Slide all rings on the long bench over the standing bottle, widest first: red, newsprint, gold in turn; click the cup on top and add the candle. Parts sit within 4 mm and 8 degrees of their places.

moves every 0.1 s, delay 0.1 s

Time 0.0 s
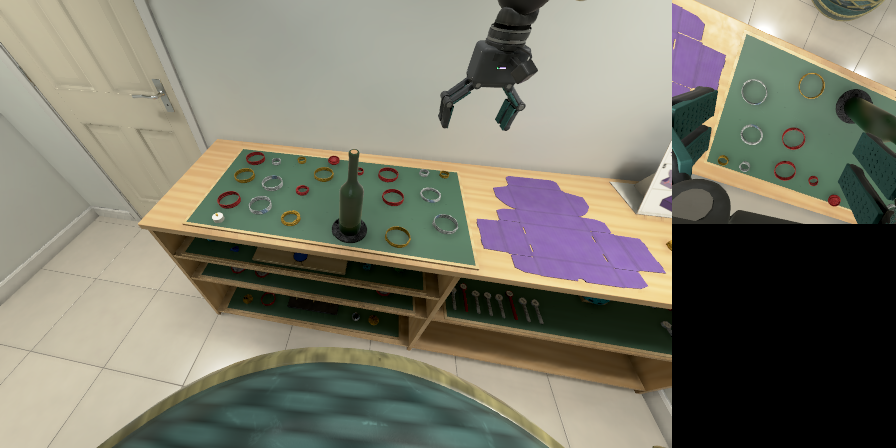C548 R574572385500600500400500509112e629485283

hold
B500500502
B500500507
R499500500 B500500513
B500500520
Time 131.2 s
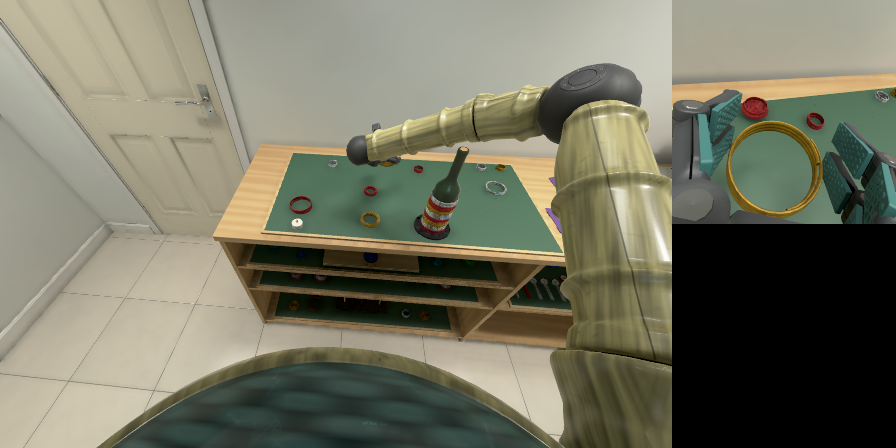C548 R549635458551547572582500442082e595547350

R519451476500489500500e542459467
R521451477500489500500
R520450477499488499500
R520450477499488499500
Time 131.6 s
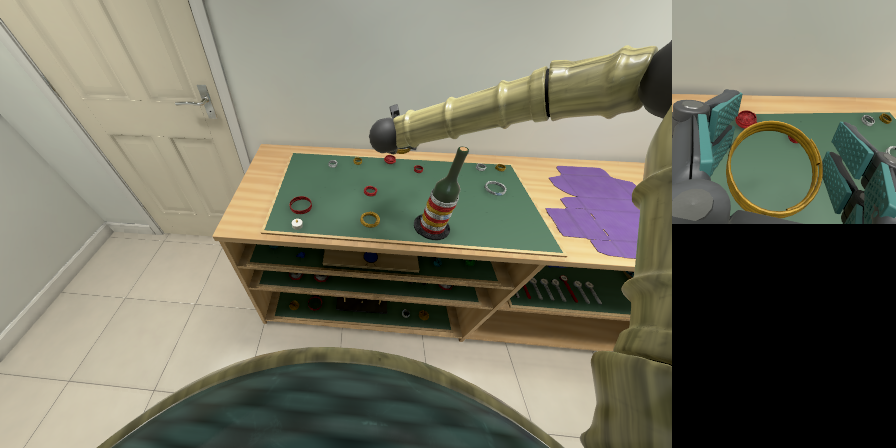C548 R556614447538547580590500456082e613530337

R520450477500489500500
R520451476500489500500
R521453475500488500500
R522458469500486500500
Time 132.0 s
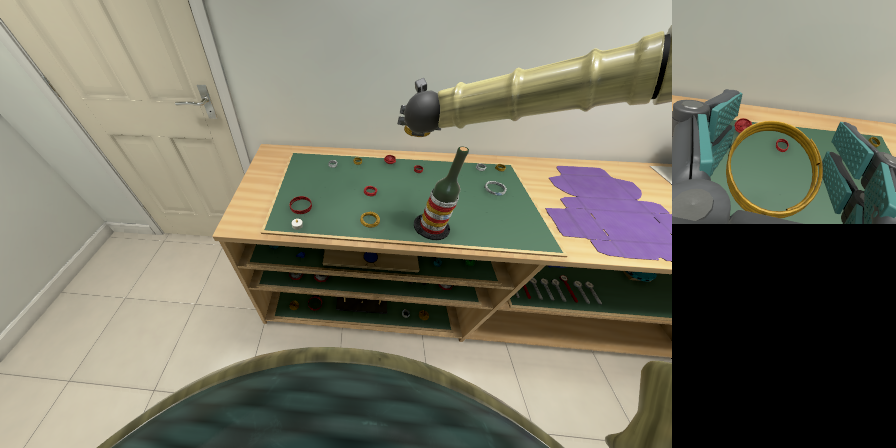C548 R564593437524547585596500473082e631519318

R524465463500484500500
R525477456500482500500
R524489452500481500500
R522499451500482500500
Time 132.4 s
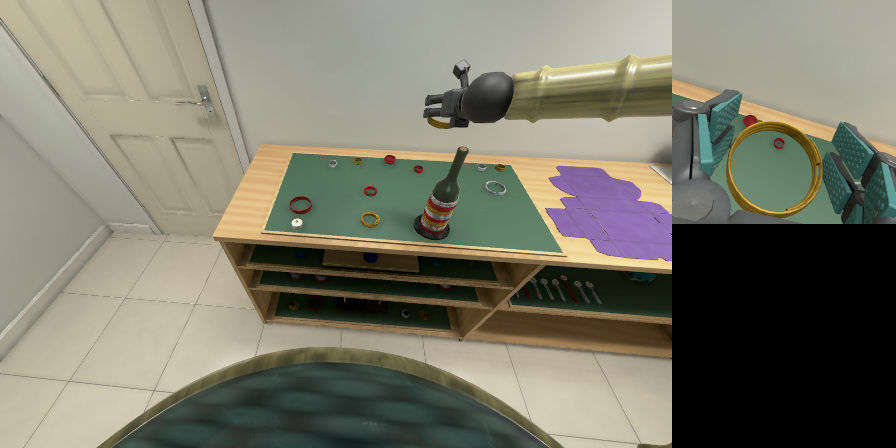C548 R575580418500547588600500500082e658520285

R519504454500483500500
R514507464499486500500
R509507475499490500500
R504507487500495500500
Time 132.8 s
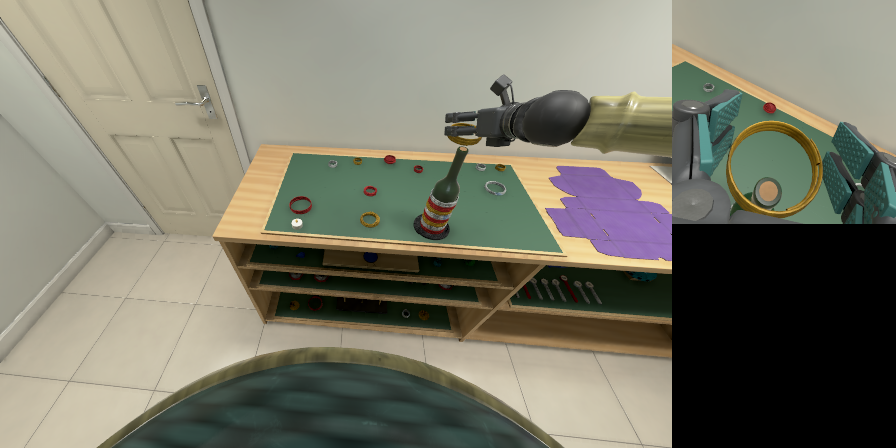C548 R582582402482547586598500521082e671530265

R502507495
hold
R500501500
hold
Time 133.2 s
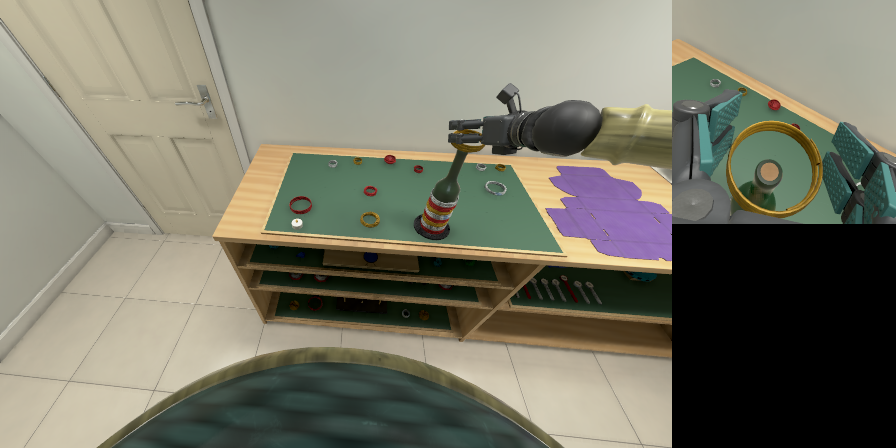C548 R582584400480547586598500522082e672532263

R498500500
hold
hold
hold
hold
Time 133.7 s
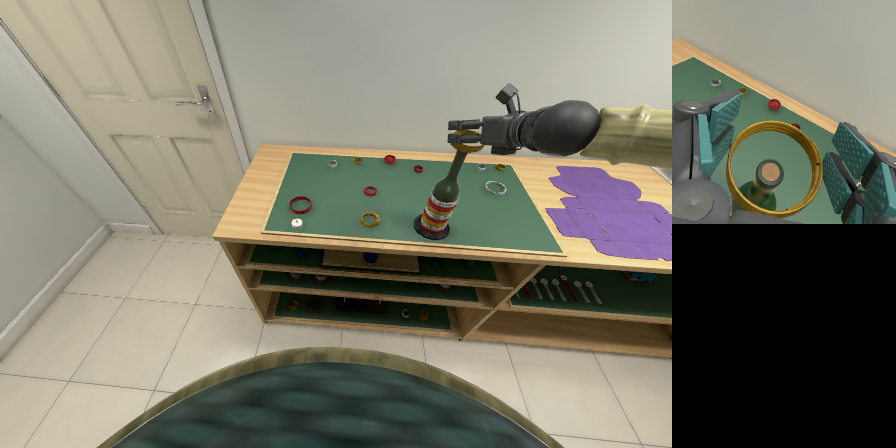C548 R582584400481547586598500522082e672532263

hold
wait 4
R499507501
R499517501
R500530501
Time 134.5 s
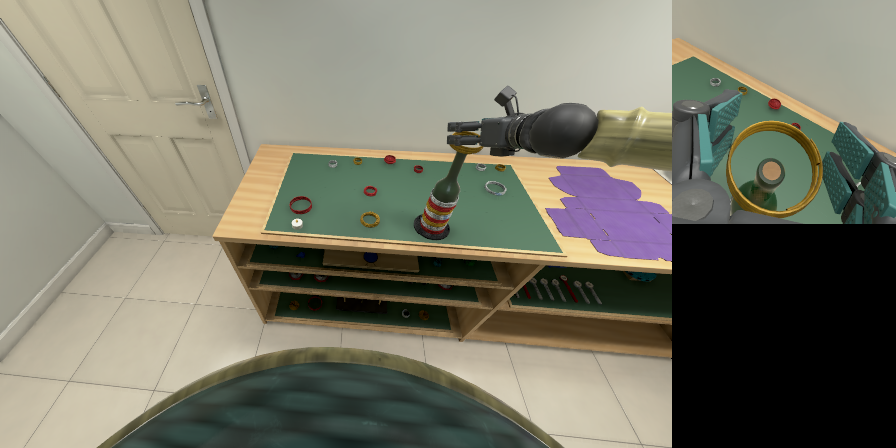C548 R582586400481547586598500522082e672532264

R500541500
R500547500
R499547500
R499540499500499500500
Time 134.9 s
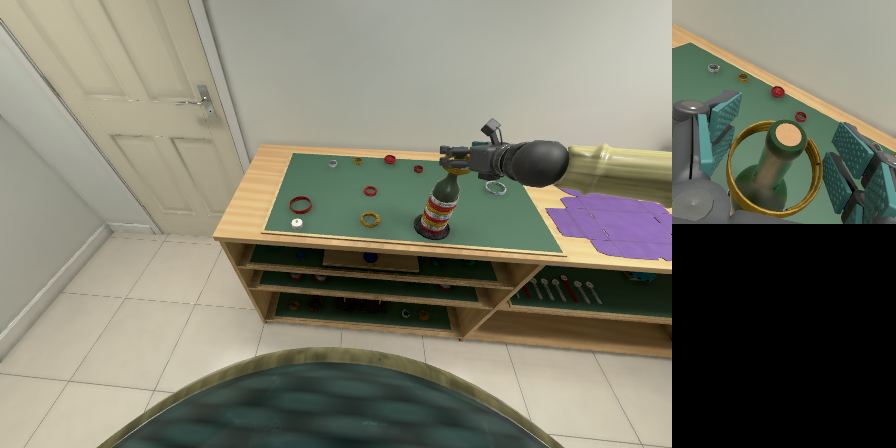C548 R582604401481547586598500522082e674541268

R499532499
R499521499
R499515500
R499512500
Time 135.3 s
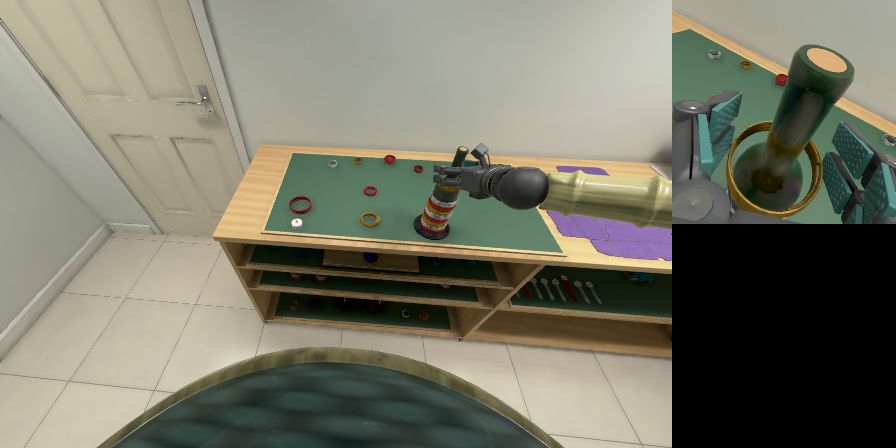C548 R582616400480547586597500523082e675549272

R499511500
R500511499
R500512499
R500511500
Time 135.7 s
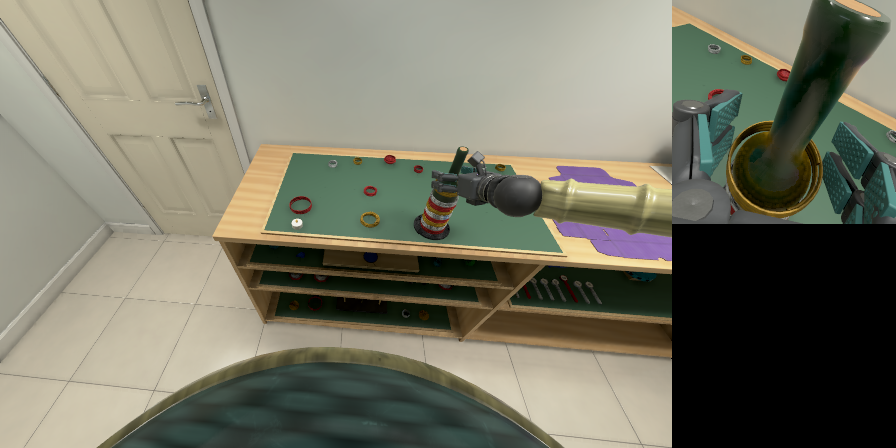C548 R582622400480547586597500523082e675551273

R499511500
R499510500
R499509500500500500522
R499505500
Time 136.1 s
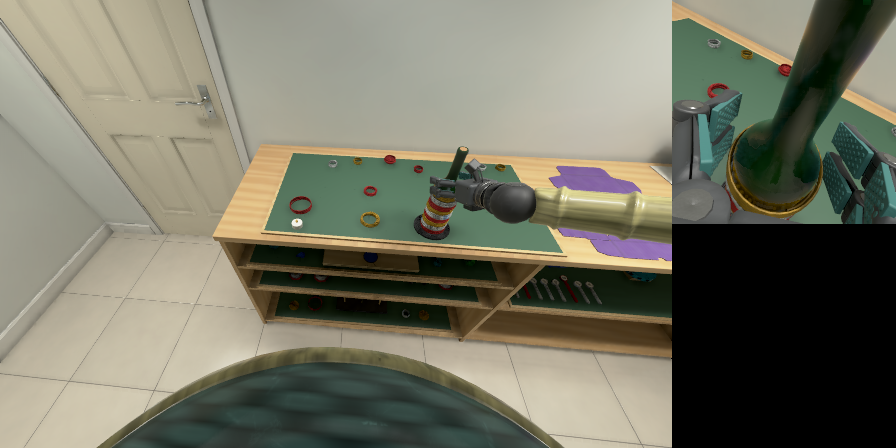C548 R582626400480547586597500523082e675554274

hold
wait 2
R500500500
hold
hold
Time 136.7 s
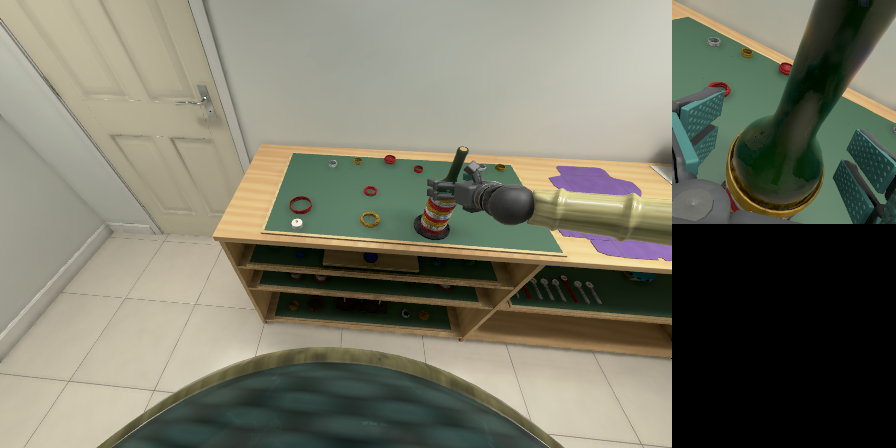C548 R582627400480547586597500523104e675555275

hold
R501500492
R503499482
R507498469
R509498458
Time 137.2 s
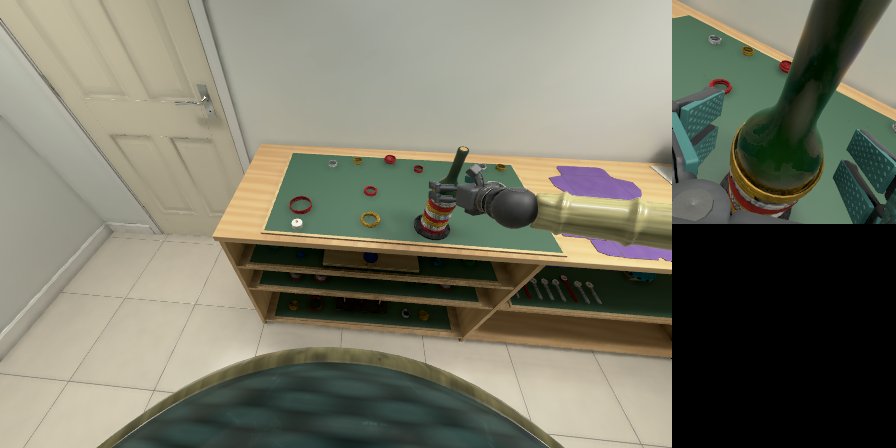C548 R583627397480547586597500523104e677556271

R508500452
R503501452
R491505460500498499500
R477510471500496499500
